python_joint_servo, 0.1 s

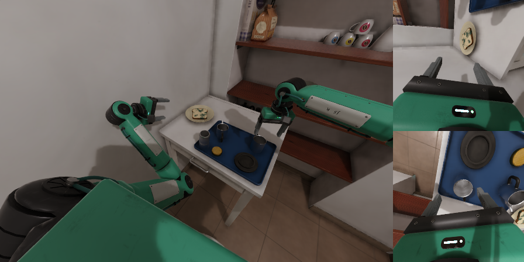R joints 96 22 -95 83 -85 88 -138, 654 -73 136, 0 0 -100, -30 95 0, 90. L joints 35 -9 47 133 27 -112 42, 539 403 195, 89 -20 -41, -37 18 -91, 80. Torso joints 513. Base. Camera 130 35 556, 65 31 -69, 43 -90 0
right.servo_j([1.669, 0.388, -1.652, 1.441, -1.481, 1.536, -2.403])
right.gripper.move(0.090)
left.servo_j([0.609, -0.150, 0.824, 2.325, 0.473, -1.963, 0.732])
left.gripper.move(0.080)
torso.move(0.513)
base.move(0.000, 0.000, 0.000)

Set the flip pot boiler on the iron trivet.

right.servo_j([1.670, 0.389, -1.652, 1.444, -1.482, 1.536, -2.401])
left.servo_j([0.609, -0.149, 0.826, 2.326, 0.474, -1.964, 0.733])
base.move(0.005, -0.007, 0.026)
